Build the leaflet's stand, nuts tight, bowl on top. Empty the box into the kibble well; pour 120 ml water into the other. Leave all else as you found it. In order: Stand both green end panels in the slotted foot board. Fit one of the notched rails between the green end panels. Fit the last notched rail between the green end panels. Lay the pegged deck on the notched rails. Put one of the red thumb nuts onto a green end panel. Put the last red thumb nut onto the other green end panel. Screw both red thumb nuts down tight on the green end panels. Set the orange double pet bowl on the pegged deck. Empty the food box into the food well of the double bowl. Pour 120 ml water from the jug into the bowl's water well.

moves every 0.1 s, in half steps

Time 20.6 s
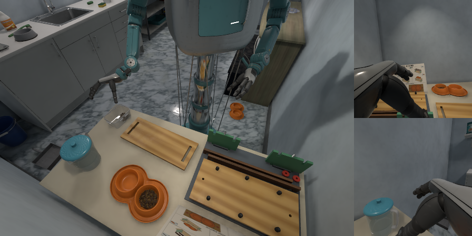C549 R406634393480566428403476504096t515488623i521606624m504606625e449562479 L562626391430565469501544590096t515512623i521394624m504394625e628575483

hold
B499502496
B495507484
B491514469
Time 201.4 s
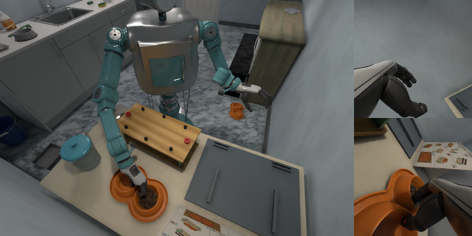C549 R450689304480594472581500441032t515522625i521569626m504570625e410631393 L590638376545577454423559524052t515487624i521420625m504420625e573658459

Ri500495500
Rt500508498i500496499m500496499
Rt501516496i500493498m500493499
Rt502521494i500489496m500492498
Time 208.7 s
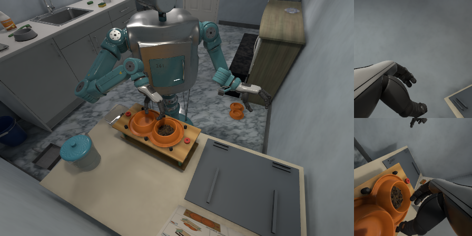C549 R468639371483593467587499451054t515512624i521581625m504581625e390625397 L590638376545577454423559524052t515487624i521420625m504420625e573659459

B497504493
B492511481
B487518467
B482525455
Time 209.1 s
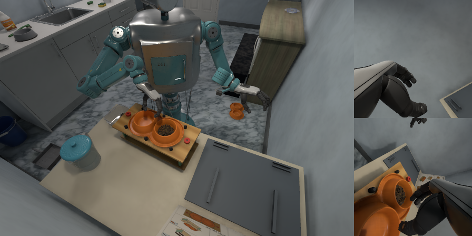C549 R465639377480593469583499444054t515512624i521581625m504581625e389625405 L586638373541577451425559529052t515487624i521420625m504420625e575659457

B478531445
B475536437
B473539431
B472541428
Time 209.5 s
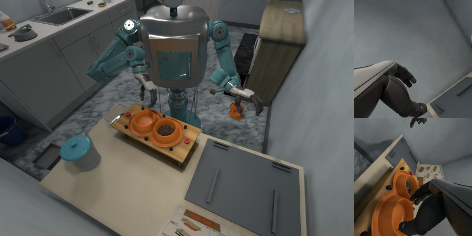C549 R458639395474593473570499429054t515512624i521581625m504581625e389625436 L576638367531577444432559544052t515487624i521420625m504420625e582659452

B472541428
B473540430
B475537435
B478532442
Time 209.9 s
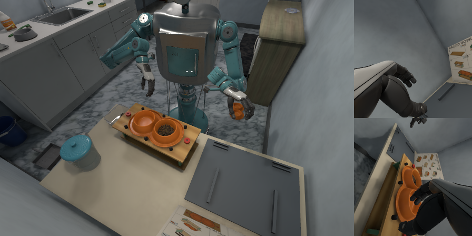C549 R455639415469593479554499416054t515512624i521581625m504581625e397625471 L565638363518577438443559557052t515487624i521420625m504420625e588659445

B482527451
B486520463
B490513476
B495506489
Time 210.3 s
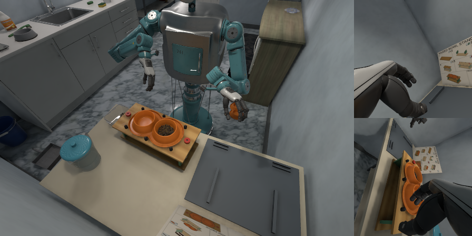C549 R455639424467593482545499411054t515512624i521581625m504581625e404625489 L559638361512577437449559563052t515487624i521420625m504420625e590659440

hold
hold
hold
hold
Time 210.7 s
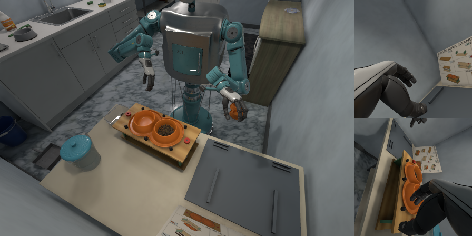C549 R455639424467593482545499411054t515512624i521581625m504581625e404625489 L558638361512577437449559563052t515487624i521420625m504420625e591659439

hold
hold
R502502500500496500500
R504506502500490498500e503518510
R506510503498484496500e508532519
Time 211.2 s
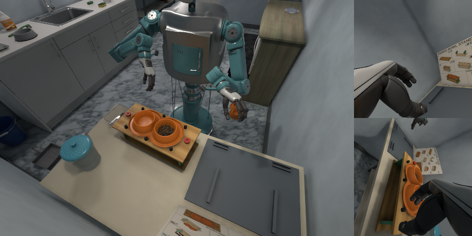C549 R455640424469593481548499412054t515512624i521581625m504581625e404626490 L559638361512577437449559563052t515487624i521420625m504420625e591659439

R506512503496480496500e510538525
R506512501494476497500e511540531
R504514504492472497500e513546537
R498516504490472497500e516552547
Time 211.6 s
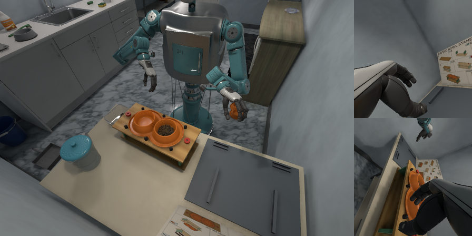C549 R457643425475593472563493422054t515512624i521581625m504581625e407635497 L559638361512577437449559563052t515487624i521420625m504420625e591659440

R490518505486474497500e521554554
R484518505480474500500e524552564
R475520508476476504500e527550570
R465520511475482508500e527546576
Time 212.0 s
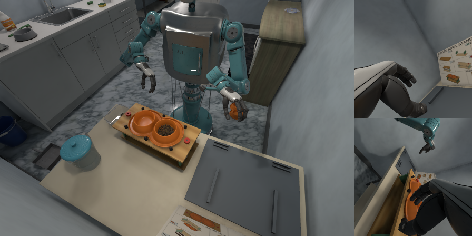C549 R454646425483588456576484437054t515512624i521581625m504581625e411647510 L559638361511577437449559563052t515487624i521420625m504420625e591659440

R455522514475486512500e530538580
R447522517475490516500e532530581
R442522522476494520500e532524583
R438522526476496522500e532518581
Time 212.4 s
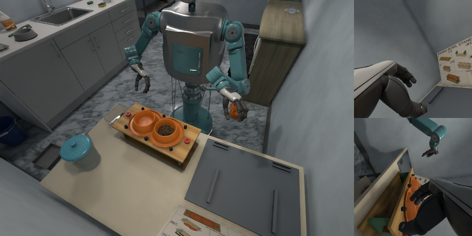C549 R443650428478576439583481447054t515512624i521581625m504581625e418653528 L559638361511577437449559563052t515487624i521420625m504420625e591658440

R437522530478500526500e530510580
R437520534483502528500e527504572
R441514534486502527500e524498564
R449512531488502525500e521496554
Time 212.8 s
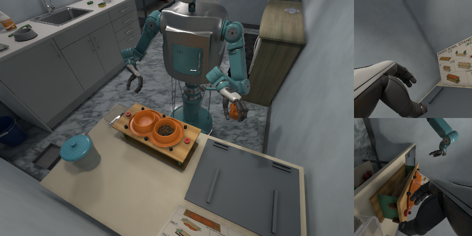C549 R429654435465561429586490449054t515512624i521581625m504581625e423654544 L559638361511577437449559563052t515487624i521420625m504420625e591659439

R456510528492504523500e518494546
R466508523494504519500e515494535
R477504516497502512500e510496525
R487502511499502506500
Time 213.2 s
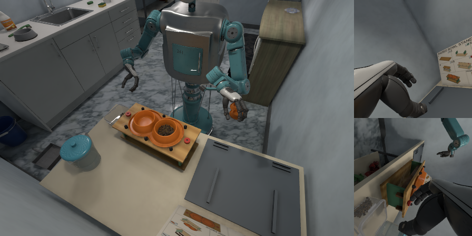C549 R421655440456552427585499448054t515512624i521581625m504581625e426653552 L559638361512577437449559563052t515487624i521420625m504420625e591659440

hold
R500500500500500502500
hold
hold
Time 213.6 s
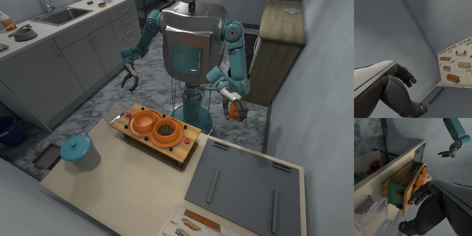C549 R420655440455551427585500448054t515512624i521581625m504581625e427653552 L559638361512577437449559563052t515487624i521420625m504420625e591659440

Ri500501500
Rt500493501i500510499m500504500
Rt499477499i500526495m500518498
Rt499463491i500537488m500532493
Rt498462483i500534485m500539486
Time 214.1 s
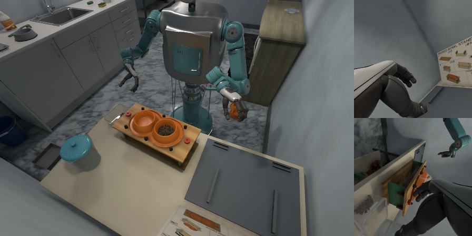C549 R420655440455551427585500448096t514491624i521606621m504599623e427653552 L559638361512577437449559563052t515487624i521420625m504420625e591659440

Rt500474484i500524486m500527488
Rt500487490m500518490
Rt502495494m500508494
Rt501498497
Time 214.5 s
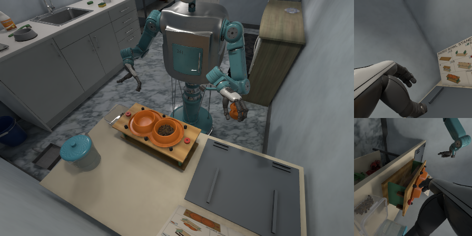C549 R420655440455551427585500448096t514465608i521629607m504629609e427653552 L559638361512577437449559563052t515487624i521420625m504420625e591659440

R498506500t501502502i500497503m500496504
R498532496t500509507i500491507m500490509
R495560490t500512509i500489509m500489509
R493582487t500511508i500489509m500488509e522512502
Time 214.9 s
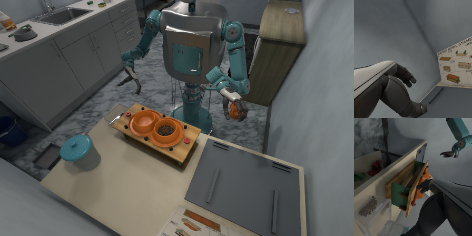C549 R419662439455551427585500448096t515471613i521622613m504621616e428653553 L559638361512577437449559563052t515487624i521420625m504420625e591659440

R491588487t500507505i500489508m500495504e520512498
R493576489t501504503i500495504m500495504e514510497
R495554492t500503502i500495503m500496502e506506495
R498528496t500504502e502502498
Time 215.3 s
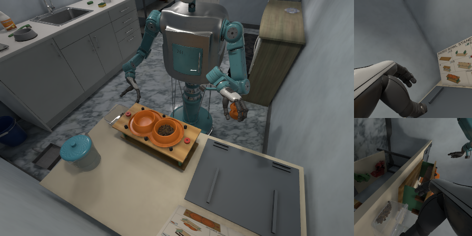C549 R418677437455551427585500448096t515479619i521613620m504614622e431656552 L559638361512577437449559563052t515487624i521420625m504420625e591659439

Rt500500499i500496502m500497501e500500498
R500500500500500498500t500503500i500493502m500496501
R500500500t500499500i501500500m500499500
Rt500502500i500499500m500499500
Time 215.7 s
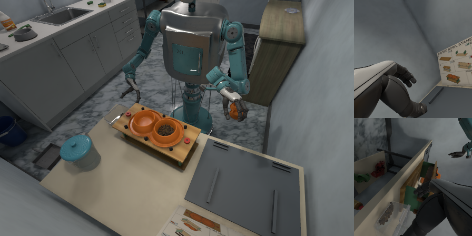C549 R418679437456552427585499448096t515482619i521608622m504610623e431656552 L559638361512577437449559563052t515487624i521420625m504420625e591659439

Rt500508502i500496501m500497500
Rt500500501i500503499m500502500
R493506489t500498501i500504499m500502500
R483518471500500502500
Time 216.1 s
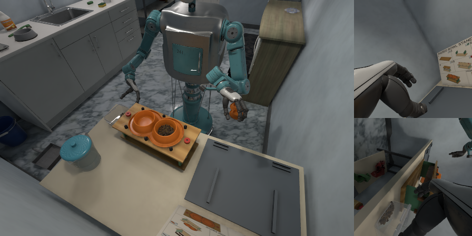C549 R417680435455551427585500448096t515483621i521611622m504611623e431656552 L559638361512577437449559563052t515487624i521420625m504420625e591659439

R474528458
R472532454
R472532454e489510451
R474532456e493510448
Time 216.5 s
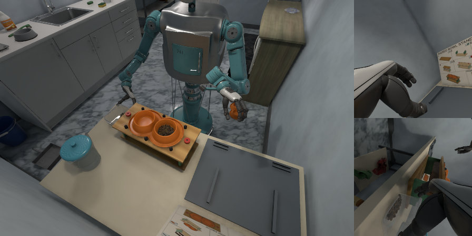C549 R411686425455551427585500448096t515482621i521611622m504611623e428658542 L559638361512577437449559563052t515487624i521420625m504420625e591659439

R476528460e494506454
R479524468e492504463
R486516479
hold
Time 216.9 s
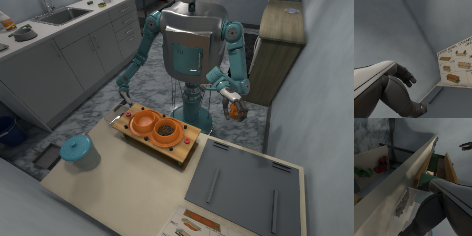C549 R407691419455551427585500448096t515482621i521611622m504611623e426659534 L559638361512577437449559563052t515487624i521420625m504420625e591659440

R500500498
hold
Rt500501500i500498501
Rt500508503i500493503m500495503
hold
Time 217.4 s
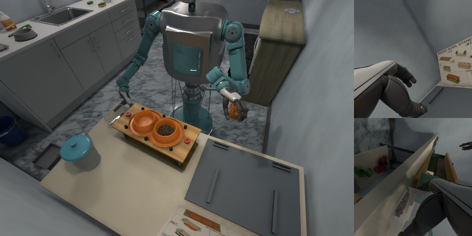C549 R407691419455551427585500448096t515484621i521609623m504610623e426659533 L559638361512577437449559563052t515487624i521420625m504420625e591659439

Rt500501500i500499500m500495502
Rm500494500
hold
Ri500501500m500495500
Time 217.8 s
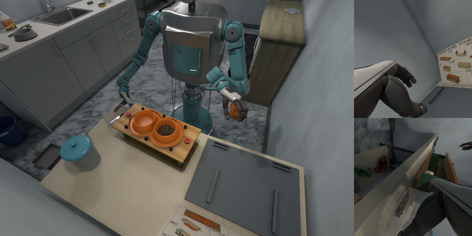C549 R407691419455551427585500448096t515486622i521608623m504603625e426659533 L559638361512577437449559563052t515487624i521420625m504420625e591659439

Ri500501499m500494500
Rt500499500
Rm500495500
Rt500502500m500499500
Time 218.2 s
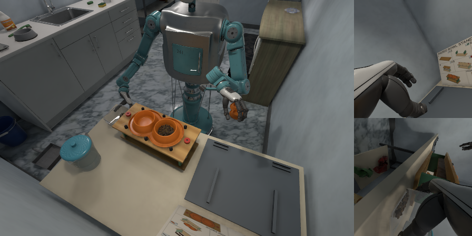C549 R407691419455551427585500448096t515484621i521608622m504598625e426659533 L559638361512577437449559563052t515487624i521420625m504420625e591659439

Rt500508502i500497501m500498500
Rt500513503i500494502m500497500
Rt500512503i500493503m500495501
Rt500507502
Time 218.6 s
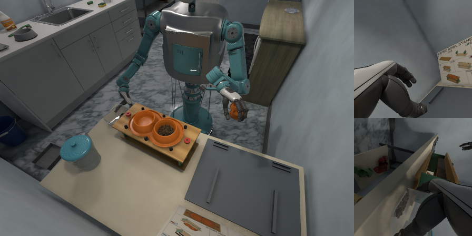C549 R407691419455551427585500448093t516493623i521603624m504599625e426659533 L559638361512577437449559563052t515487624i521420625m504420625e591659439

Rt499507503i500494503m500489500
Rm500488500
Rt499514503i499488503m500485499
R500482500t500519504m501487499
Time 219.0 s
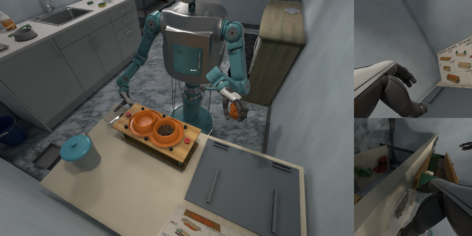C549 R407691419455551427585500448096t515487623i521605624m504597626e426659533 L559638361512577437449559563052t515487624i521420625m504420625e591659439

R498452500i499488503
R500424500
R504410498500498500500
R512406495504496498500e477486486
